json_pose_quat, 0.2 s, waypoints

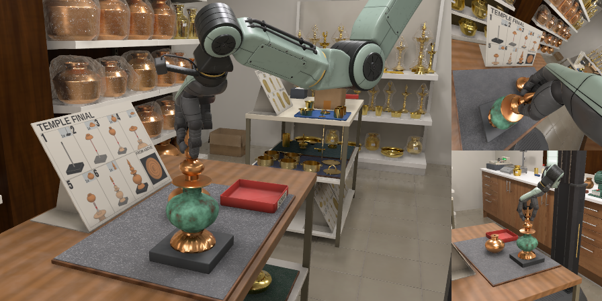R 540 365 254, 0 0 -100, 60 -80 0, 21, tips 20 35 149, 31 75 150, 8 75 150, -13 49 77. Camera 204 1152 476, 30 -92 -26, -95 -32 1
{"arm": {"position": [0.540, 0.365, 0.254], "rotation": [0.000, 0.950, 0.314, 0.001], "gripper": 0.021, "thumb": [0.020, 0.035, 0.149], "index": [0.031, 0.075, 0.150], "middle": [0.008, 0.075, 0.150], "ring": [-0.013, 0.049, 0.077]}}

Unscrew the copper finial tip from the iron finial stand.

{"arm": {"position": [0.541, 0.365, 0.254], "rotation": [0.000, 0.937, 0.351, 0.000], "gripper": 0.006, "thumb": [0.021, 0.049, 0.146], "index": [0.030, 0.070, 0.149], "middle": [0.008, 0.069, 0.147], "ring": [-0.013, 0.049, 0.073]}}
